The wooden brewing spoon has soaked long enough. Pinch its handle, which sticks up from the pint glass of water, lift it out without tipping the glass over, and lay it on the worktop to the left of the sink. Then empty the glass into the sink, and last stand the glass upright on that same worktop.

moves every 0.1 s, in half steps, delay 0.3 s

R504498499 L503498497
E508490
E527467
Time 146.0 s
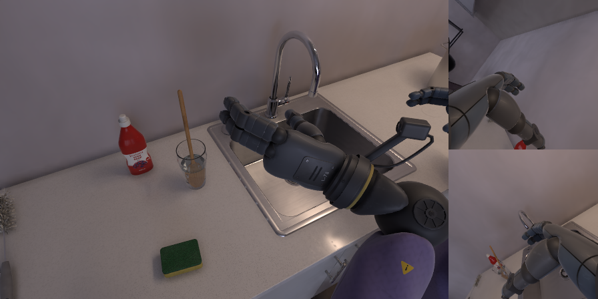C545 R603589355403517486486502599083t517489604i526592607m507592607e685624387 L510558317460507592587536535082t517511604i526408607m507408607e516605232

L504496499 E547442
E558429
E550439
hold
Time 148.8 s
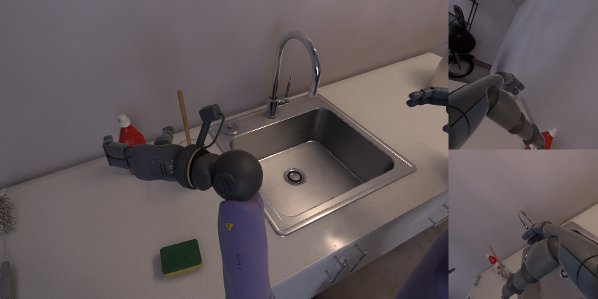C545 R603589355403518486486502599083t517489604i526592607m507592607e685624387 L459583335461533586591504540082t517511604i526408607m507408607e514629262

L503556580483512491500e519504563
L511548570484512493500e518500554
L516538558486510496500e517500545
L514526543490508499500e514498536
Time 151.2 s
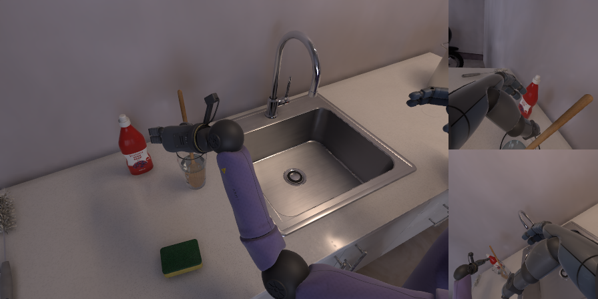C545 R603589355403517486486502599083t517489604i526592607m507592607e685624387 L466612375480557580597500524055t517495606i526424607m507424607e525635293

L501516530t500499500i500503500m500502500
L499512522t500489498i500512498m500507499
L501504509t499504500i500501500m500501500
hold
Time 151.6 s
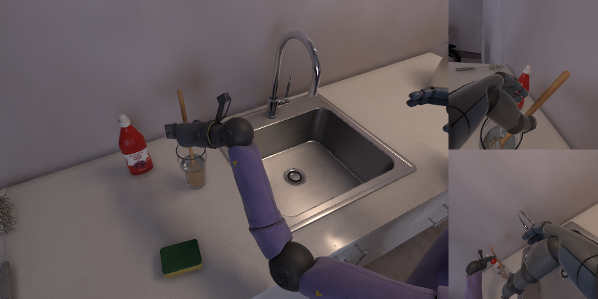C545 R603589356403517486486502599083t517489604i526592607m507592607e685624387 L470618384481556580597499524034t517483605i526433606m507432606e529638298

hold
hold
Lt500501501
hold
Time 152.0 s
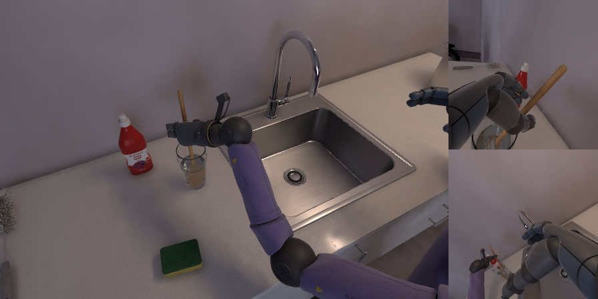C545 R603589355403517486486502599083t517489604i526592607m507592607e685624387 L470619387481556580597499524033t516484605i526435606m507435606e530637300

hold
L503498501t501494500i500504500m500504500
L501498502
L501498502t500494500i500504501m500504501
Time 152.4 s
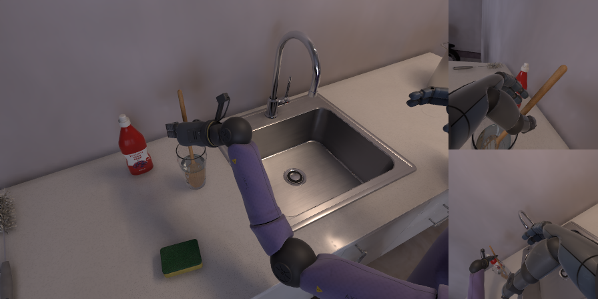C545 R603589355403517486486502599083t517489604i526592607m507592607e685624387 L470619387481556580597499524035t516486606i526435606m507435606e530637300

Lt500495500i500504501m500504501
L502496499t500496500i500505500m500505500
Lt500496500i500506500m500506500
Lt500496500i500506500m500506500
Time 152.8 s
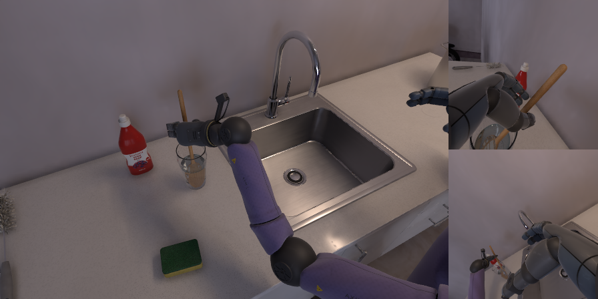C545 R603589356403517486486502599083t517489604i526592607m507592607e685624387 L470620387481556580597499524025t517480606i526439607m507439607e530637300

Lt500496500i500505500m500505500
Lt500495500i500506500m500506500
Lt500495500i500506500m500506500
Lt500499500i500501500m500506500
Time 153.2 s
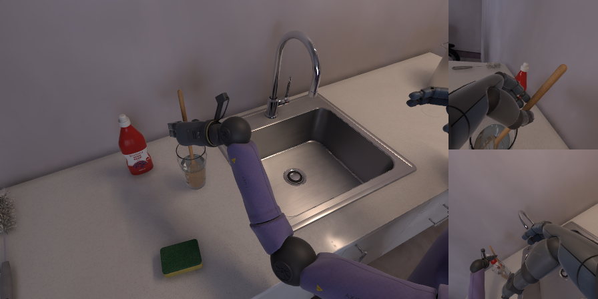C545 R603589355403517486486502599083t517489604i526592607m507592607e685624387 L469620387481556580597499524014t517475606i526446607m507446607e530637300

Lt500496499i500502499m500501499
Lt501492497i500504497m500502498
Lt501491497
Lt501491498i500506498m500504499
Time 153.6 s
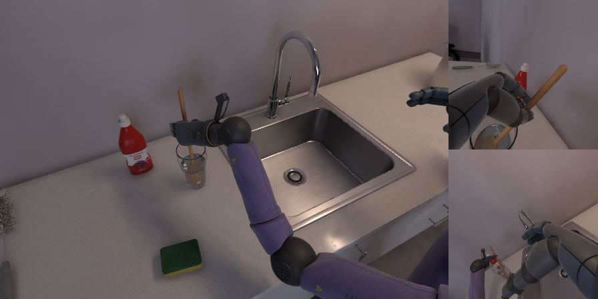C545 R603589355403517486486502599083t517489604i526592607m507592607e685624387 L469620387481556581597499524009t517474606i526450607m507450607e530637300

hold
Lt500492498
hold
hold
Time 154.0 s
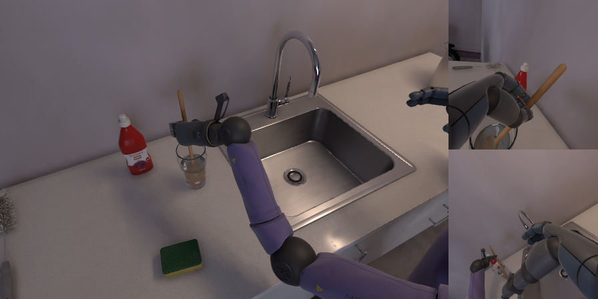C545 R603589355403517486486502599083t517489604i526592607m507592607e685624387 L469620387481556580597499524008t517473606i526449607m507449607e530637300

L503488498
L503478501
L503464501
L503454501501500502500
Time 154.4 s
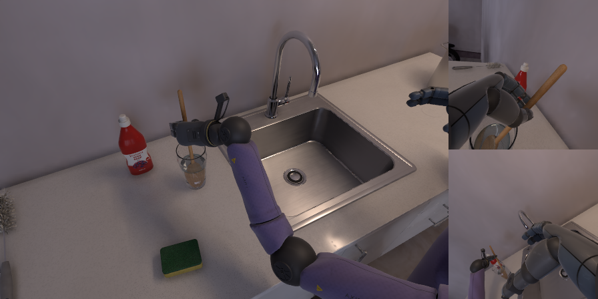C545 R603589355403517486486502599083t517489604i526592607m507592607e685624387 L469620387481556580597499524007t517473606i526450607m507450607e530637300

L503442501e495466512
L504434500502500503500e494460513
L506422499505500504500e496456516
L508414498505500504500
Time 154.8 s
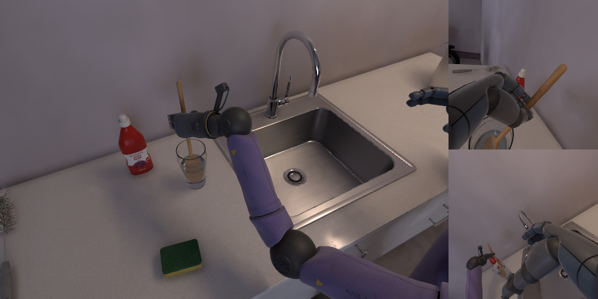C545 R603589355403517486486502599083t517489604i526592607m507592607e685624387 L469612388481556581597500523007t517473606i526450607m507450607e530633302

L508412498505500504500
L506414499505500504500
L506422499505500504500
L508434498
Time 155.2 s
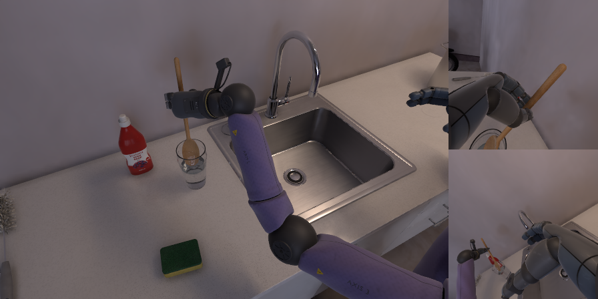C545 R603589355403517486486502599083t517489604i526592607m507592607e685624387 L470595388479553582597502524007t517473606i526450607m507450607e528624305

L506454499502500503500
L503470498
L503486498
hold
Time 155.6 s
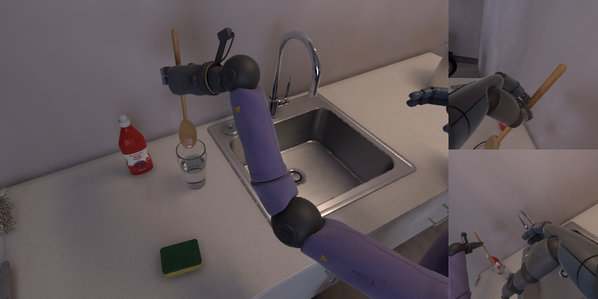C545 R603589355403517486486502599083t517489604i526592607m507592607e685624387 L471580388478550584597503524007t517473606i526450607m507450607e529614309

hold
hold
hold
L501498490498496504500
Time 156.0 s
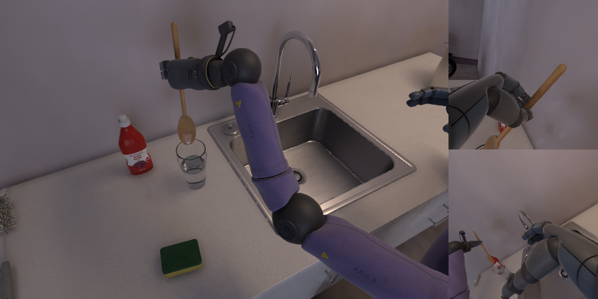C545 R603589355403517486486502599083t517489604i526592607m507592607e685624387 L471578388477550584597504524007t517473606i526450607m507450607e529612309

L500502479495492507500
L496508461489488513500
L491514445483484519500t502492498
L483524431480482521500
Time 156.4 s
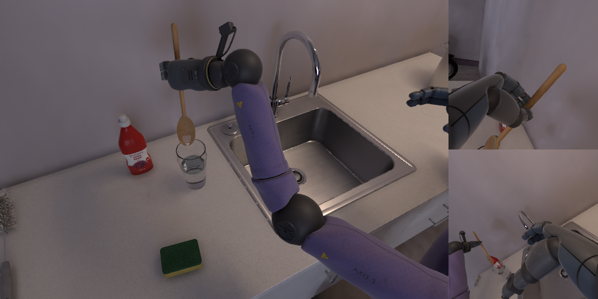C545 R603589356403517486486502599083t517489604i526592607m507592607e685624387 L471578387475550583597506525007t517473606i526450607m507450607e529612309

L477536421480482521500e469544444
L472546417483484519500e469548430
L468550414487486514500
L468552414489488513500
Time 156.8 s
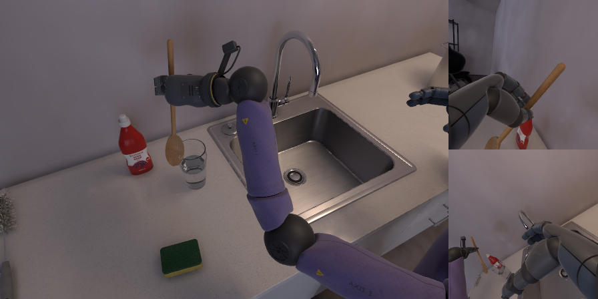C545 R604589356403517486486502599083t517489604i526592607m507592607e685624387 L467583374458555572591523535007t517473606i526450607m507450607e525619303

L468554414489488513500
L469554416488490512500
L468554417488490512500
L467554415488488512500e493522409
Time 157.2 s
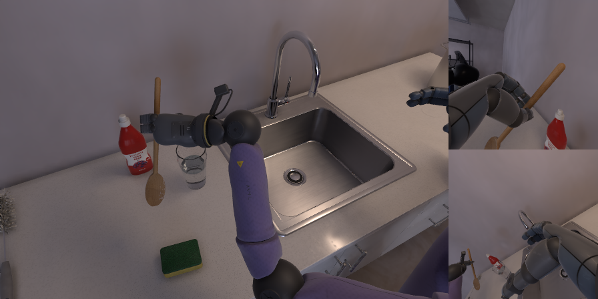C545 R603589355403518486486502599083t517489604i526592607m507592607e685624387 L459595355445556561583537541007t517473606i526450607m507450607e519630286

L467554415489488513500e497514407
L468554417489490513500e502510413
L470558420488488512500e507508422
L475566438487486514500e511512443
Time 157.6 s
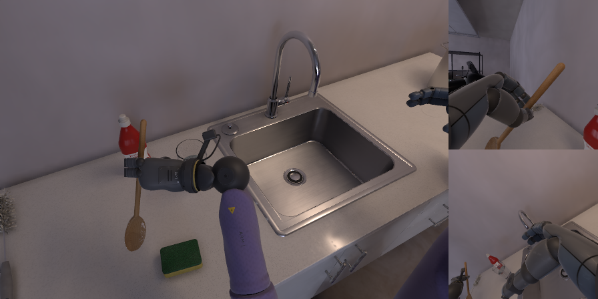C545 R603589355403518485486502599083t517489604i526592607m507592607e685624387 L451608337435556552576548544007t517473606i526450607m507450607e517637266

L482574462485488514500
L489570485481494504500
L492560502478498494500
L494544513474504487500
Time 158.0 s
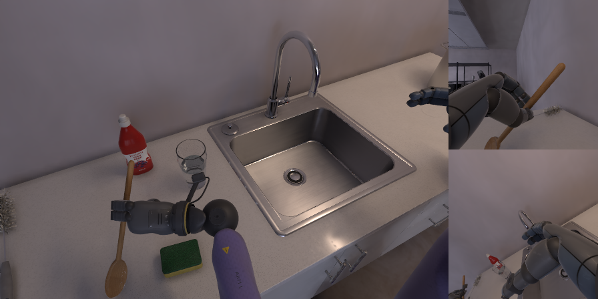C545 R603589355403518486486502599083t517489604i526592607m507592607e686624387 L444623322425552541566560545007t517473606i526450607m507450607e518639248

L493530520473510478500
L494522522474512476500
L494522522474512476500
L496522521473512474500
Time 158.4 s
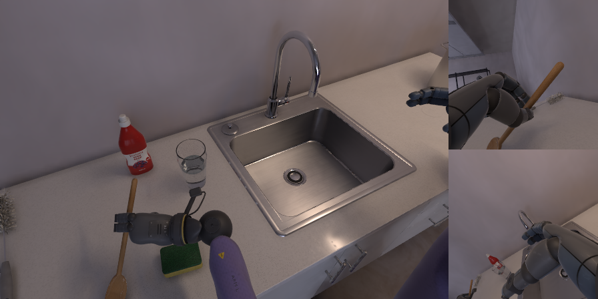C545 R603589356403518486486502599083t517489604i526592607m507592607e686624387 L441635323429563531570563534007t517473606i526450607m507450607e519641248

L497524518473514474500
L500526516474514476500
L502528515476512475500
L505530513476512475500
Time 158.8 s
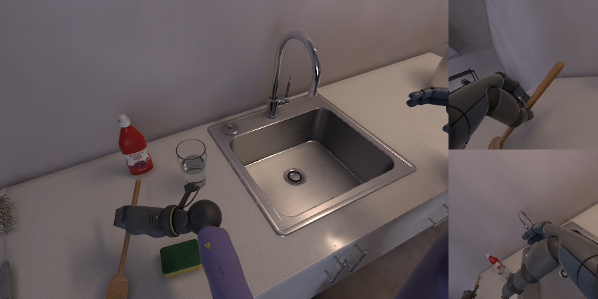C545 R603589355403518486486502599083t517489604i526592607m507592607e685624387 L440642328445581522584552515007t517473606i526450607m507450607e517639254

L507532512474512476500
L511534510474512476500
L511534510474512476500
L510532508474512476500t500492498i500506497m500504498
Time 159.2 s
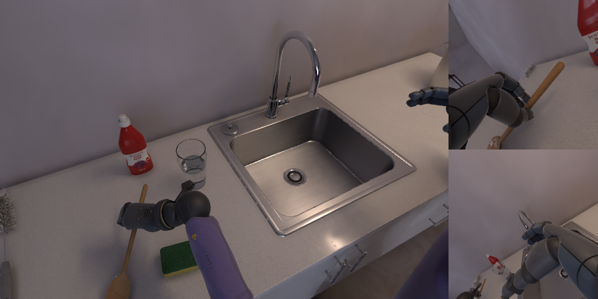C545 R603589355403518486486502599083t517489604i526592607m507592607e685624387 L441650331464593510593537497007t517473606i526450607m507450607e516636260

L510532508474512476500
L510530506478510478500
L511526503480510482500
L510520501485508486500
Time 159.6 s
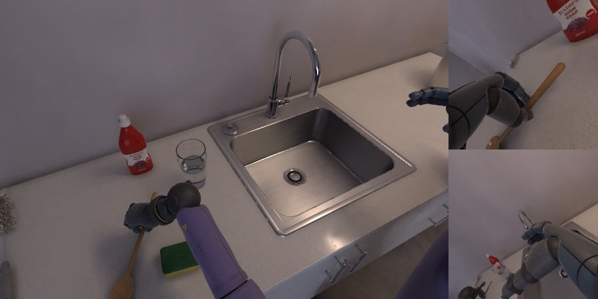C545 R603589355403518486486502599083t517489604i526592607m507592607e685624387 L442658333482598494597517483007t517473606i526450607m507450607e516635269

L509512499490504492500
L506504499495502496500
hold
hold
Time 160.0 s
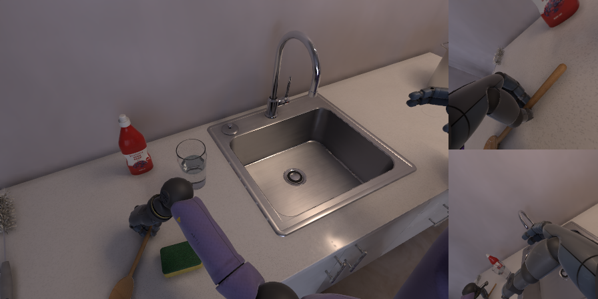C545 R603589355403518486486502599083t517489604i526592607m507592607e685624387 L444664333494598481597501475007t517473606i526450607m507450607e517632277

Lt500494498i500504498m500502499
Lt500498500i500501500m500501500
Lt500501500i500499500m500499500
Lt500503500i500497500m500497500
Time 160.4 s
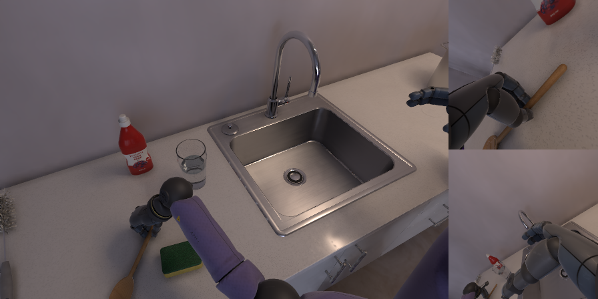C545 R603589355403517486486502599083t517489604i526592607m507592607e685624387 L445664333495598480597499475007t517473606i526450607m507450607e517632278

Lt500505500i500495500m500495500
L503496498t500515499i500483499m500487499
Lt500525499i500476500m500475500
Lt501529499i500466500m500467500
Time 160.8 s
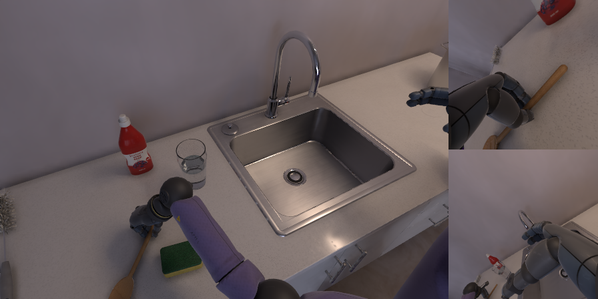C545 R603589355403517486486502599083t517489604i526592607m507592607e685624387 L445664333495598480597500475012t517476606i526448607m507448607e517632278

Li500473500m500474500
Lt500513498i500484499m500484499
hold
hold
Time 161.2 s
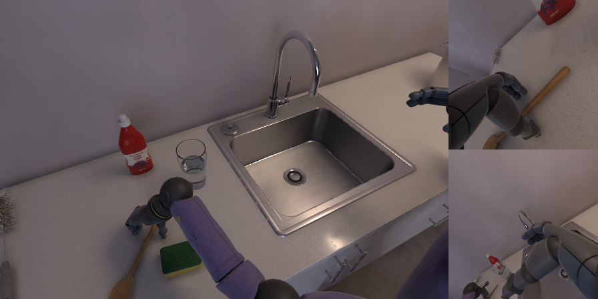C545 R603589355403518486486502599083t517489604i526592607m507592607e685624387 L445664333495598480597500475069t517503606i526418608m507418608e517632278

hold
hold
hold
hold
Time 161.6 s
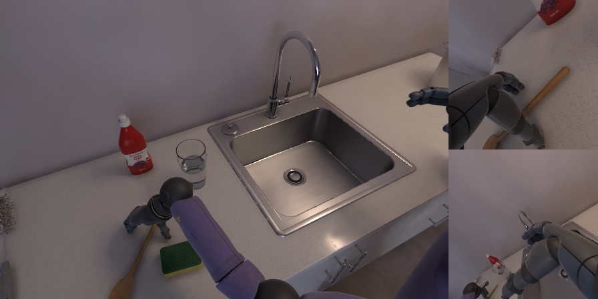C545 R603589355403518486486502599083t517489604i526592607m507592607e685624387 L445664333495598480597500475082t517511604i526408607m507408607e517632278

hold
L503486498503500501500
L504472500505498501500
L504450500509496499500
